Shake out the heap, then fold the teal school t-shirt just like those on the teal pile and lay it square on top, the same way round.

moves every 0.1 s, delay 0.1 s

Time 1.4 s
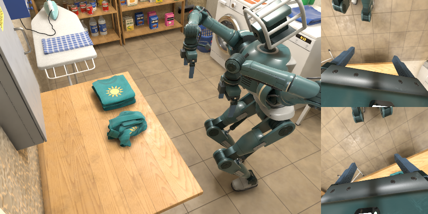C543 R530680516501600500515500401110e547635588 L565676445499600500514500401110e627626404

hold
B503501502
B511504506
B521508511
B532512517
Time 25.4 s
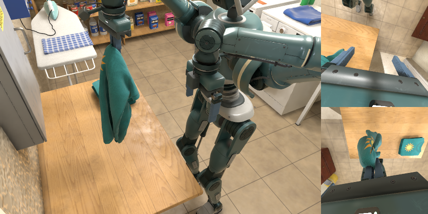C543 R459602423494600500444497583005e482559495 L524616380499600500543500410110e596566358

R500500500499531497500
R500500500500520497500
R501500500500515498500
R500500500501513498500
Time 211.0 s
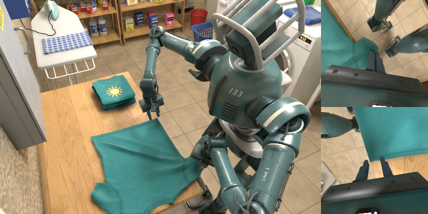C543 R488724474510599505410511458034e492644542 L537722404488595528590523464002e555657315

R506511501497500506500
R504509500497500506500
R502508500498501505500
R501507500499500503500
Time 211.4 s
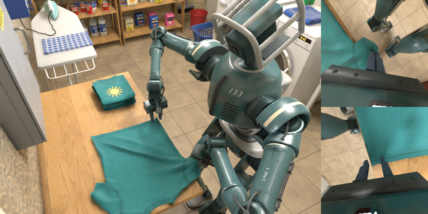C543 R490728474501600501409502458034e494645544 L537722404488595528590523464002e555657315

R500506500
R500505500
R500505500
hold
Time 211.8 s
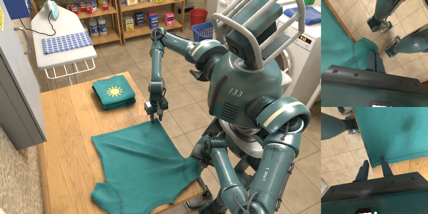C543 R490730474500600500409500458033e494645543 L537722404488595528590523464002e555657315

hold
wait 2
R498503499500500500494
R496503498500500500487
R495503498e494496496
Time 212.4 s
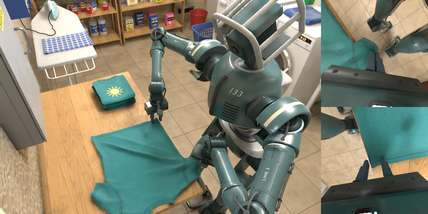C543 R490730474499600500409499458029e494645543 L537722404488595528590523464002e555657315

R496502499500500498490e496498496
R495502498500500499490e496500496
R497503499500500499496
R497503499
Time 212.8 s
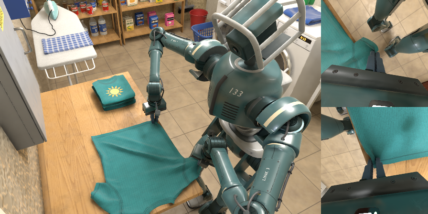C543 R487730473500600500409500458010e492645542 L537723404488595528590523464002e555657315

R498502499
R498502499500500500495
hold
R499502500
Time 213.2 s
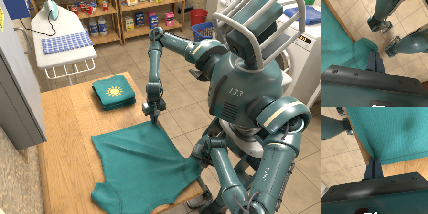C543 R487730473500600500409500458003e492645542 L537722404488595528590523464002e555657315

hold
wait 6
R498502503501500499500 L500501500
R496501505501500498500 L501502499
R495500507 L501502499
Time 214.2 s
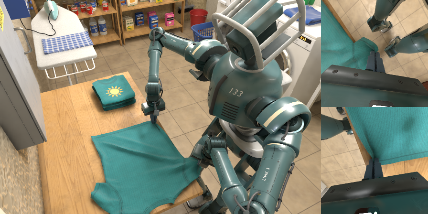C543 R486730474501600500409501458003e492645542 L537723404488595528590523464002e555657315

R495499507501500498500 L501502499
R496498507
R496498507501500498500 L501502499
R496498507
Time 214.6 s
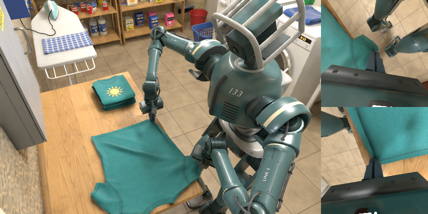C543 R484729476503600501409504458003e494644544 L537724404488595529590523464002e556657315

R497498506501501498500 L501502499
R498499504
hold
L501500500
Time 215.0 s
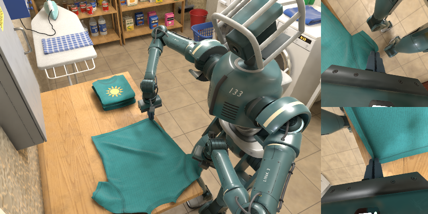C543 R483728478505600502409505459003e495644544 L537724403488595529590523464002e556658314

hold
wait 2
R499498499501500498500 L496495498501497500500
R497496498502500496500 L492490496503494499500
R496496498502500495500 L490488496504493499500
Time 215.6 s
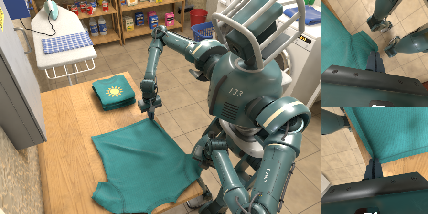C543 R483728478506600503409507459003e495644544 L537723403487595529591523465002e557657314

R496496498502500495500 L490489496504492499500
R497496498502500495500 L490489495504492499500e508490495
R497496498502499495500 L489489494504492498500
R496496498503500495500 L489489495504492498500
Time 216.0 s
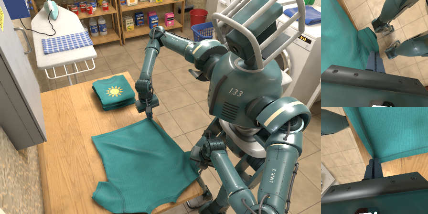C543 R481726477514599506410515459003e491643541 L533718401485593533595523479002e561652311

R496496497502500495500 L488490495504492499500
R496496497502500496500 L488490494504492499500
R496496498502500496500 L487489494505491498500
R496496498502500496500 L487489494505490497500
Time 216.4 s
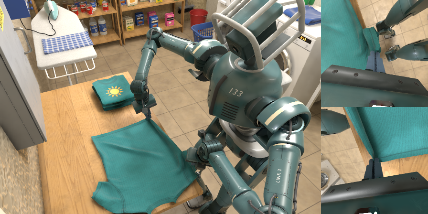C543 R480724476520597509411522460003e488643538 L528713398483591537597521491002e565650309

R495496497502500496500 L486490494506490497500
R495496497502500496500 L486491493506490497500
R495497498501500496500 L486491493506490498500
R496497498501500496500 L486491493505490498500
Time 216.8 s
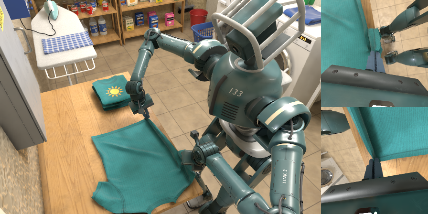C543 R478723475526596512413529460003e485643535 L522709396482589543598517507002e569649307

R496497498502500496500 L486492494505491497500
R495497497502500496500 L486493494505491496500
R495498497502500496500 L486494493505491496500
R495498497502500497500 L486495493505490495500
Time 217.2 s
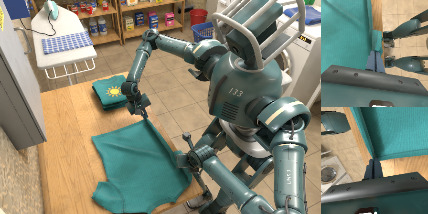C543 R476722474531594514414534461003e483643532 L517706394480586546597512520002e571648307

R495498497502500496500 L487495494506490495500
R495497498502500496500 L487495494506491495500
R495498498501500496500 L486496493505491495500
R495498498501500496500 L486497494505491495500
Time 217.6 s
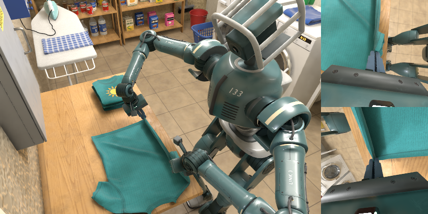C543 R473720473536592517417540462003e480643528 L511703390479583551594501535002e572648306

R495499498502500496500e493497490 L487498494505491494500e497498501
R495500497502500497500 L487500494505491493500
R495500497502500497500 L487502493504491492500
R495500498502500496500 L487503494504492491500
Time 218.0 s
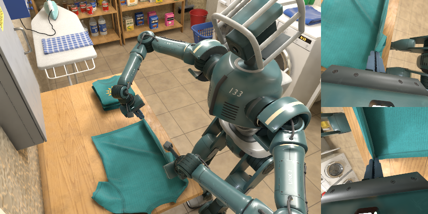C543 R471720471541589519419545463003e477642524 L505703388480581555588490547002e570648307

R495500498501500497500 L486504494504492491500
R495501498501500497500 L486505494504492491500
R495501498502500497500 L487506493504492491500
R495501498502500496500 L487506494505492491500
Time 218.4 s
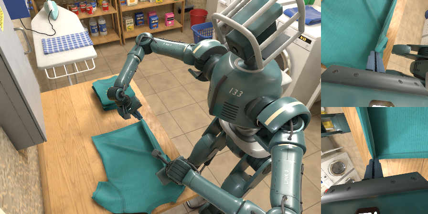C543 R469720471545587520421550464003e475643521 L499704385485580558579475556002e567650308

R496501498501500497500 L487506494504492491500
R496501498501500497500 L488507494503492491500
R496501498501500497500 L489508494502493490500
R496502498501500497500 L488509494502493489500
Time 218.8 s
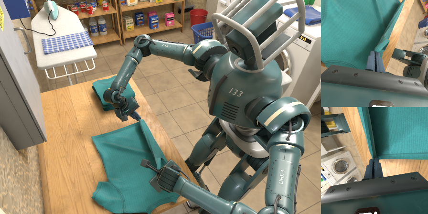C543 R467721470549584522423554465003e473644517 L494707383489579561568462563002e563652310

R496502498501500497500 L488510495502493489500
R496502498502500497500 L489511495502493489500
R497502499502500497500 L490511495502493489500
R497503499 L490511495502493489500
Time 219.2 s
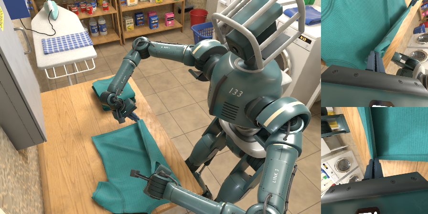C543 R465722469553582524426558466003e472645514 L489711381496578563554449567002e557654313

R497503499501500498500 L491511496502494489500
R497502499501499497500 L492510496501494490500
R497502498 L493509497501495492500
R497502498501500498500 L494510497501495493500
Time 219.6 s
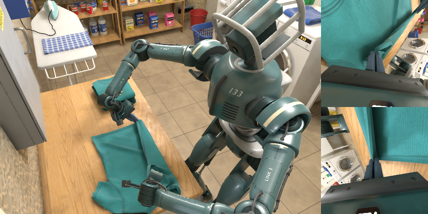C543 R464723468556579525428561467003e471646511 L485716379502576564539440570002e552657316

R497503499 L494510497500495493500
R497503499501500498500 L494510497500495492500
R498503499 L495509497500495492500
R498503499501500498500 L496509498501495492500
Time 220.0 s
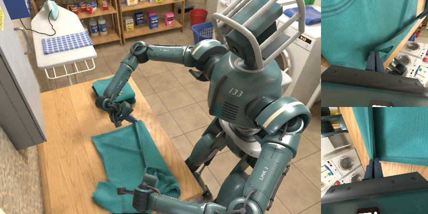C543 R463724468557578526429563467003e470647509 L483719378505576565529436571002e550658319

R498502499 L497509498500495493500
L498506499500497496500
hold
hold
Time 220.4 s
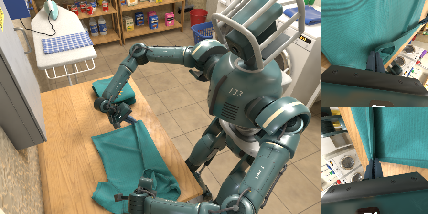C543 R462725467558577527430564468003e470648507 L482723377508574566518433572002e547660321

hold
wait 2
R500501500 L498501500
L495503501
R501502499 L493504503
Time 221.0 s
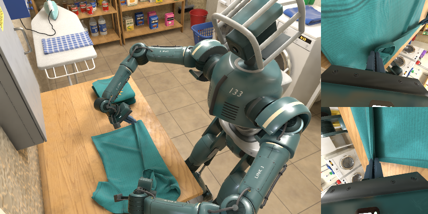C543 R462725467558577527430564468003e470648507 L481723378508574566518433572002e546661322

L493504503
R501501499 L494504502
R501501499 L495503502
L496502501
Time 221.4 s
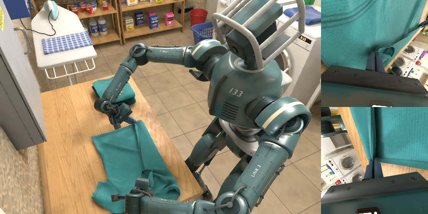C543 R463725467558577527430564468003e470649507 L478725379508574566518433572002e544662324

hold
hold
hold
R500500500500500499510 L500500500500500499510
R500500500500500500507 L500500500500500499508
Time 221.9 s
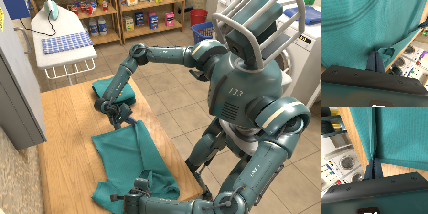C543 R463725467558577527430564468003e470649507 L478725379508574566518433572002e543662325

R500500500500500500500 L500500500500500500500
L501502499500500500497
hold
L500501500500500500504
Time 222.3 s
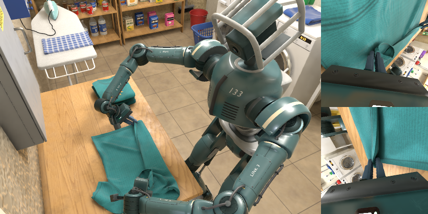C543 R463725467559577527430564468010e470649507 L478725379509574567518433572006e543662325

R500500500500500500510 L500501500500500500514
hold
L500504498499500500500
hold
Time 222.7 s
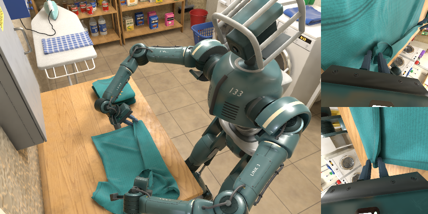C543 R463725467559577527430564468020e470649506 L477724379508574567518433572019e543662325

R499499499 L500504498
R498498499 L500502497
R496496498 L500500494499500500503
R494493497500500500503 L499496492
R492489496 L499492490
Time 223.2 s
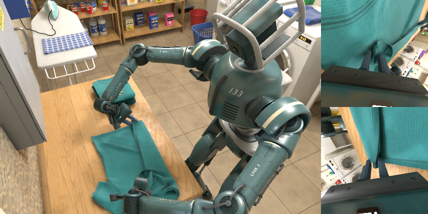C543 R462724466559577527430564468020e469648506 L478723378509574567518433572022e544661324

R491487496 L498488489
R489485495 L498485487e500489496
R488484495 L497484486
R490487496 L498487488500500500503
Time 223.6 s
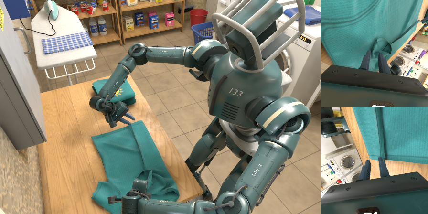C543 R457718464559577527430564468023e469646503 L477718373508574566518433572022e544657323

R495493498 L500494494
hold
hold
hold
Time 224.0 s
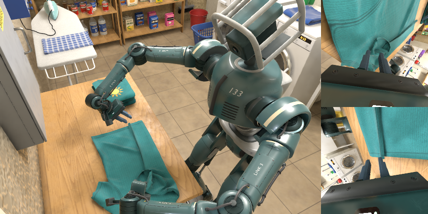C543 R455716464558577527430564468023e468645502 L477715370509574566518433572025e544656322

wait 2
L503495503495501497493
L505491505490501494487
L507489507488502492500
L508491508488502492494
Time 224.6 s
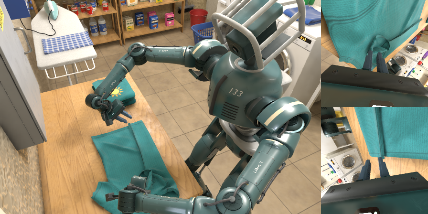C543 R455716464559577527430564468023e468645502 L478713372513580559515439578012e543653323

L508493509488502492500
L508495510488502492495
L508496510488502492500
L508498511488502492500
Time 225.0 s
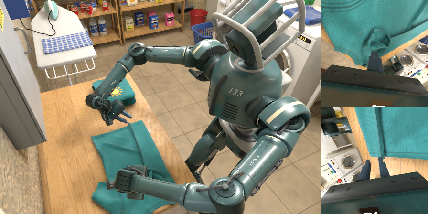C543 R455716464559577527430564468023e468645502 L481710376525587544511453587000e538647326

L510500513487501493500
L511502515487501494500
L511504518486501494500
L512505520486502494500
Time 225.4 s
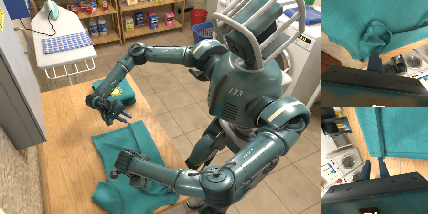C543 R455716464558577527430564468023e468645502 L486711383535591523508472596000e531642334

L512506520485502494500
L511507518485501494500
L508507514486501494500
L506508509487501494500
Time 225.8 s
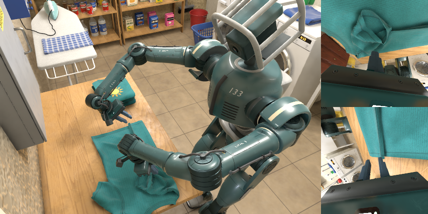C543 R455716464558577527430564468023e468645502 L491714390544590503509493599000e524641345

L504510506492501496500
L502512504
L501513502
L499512501
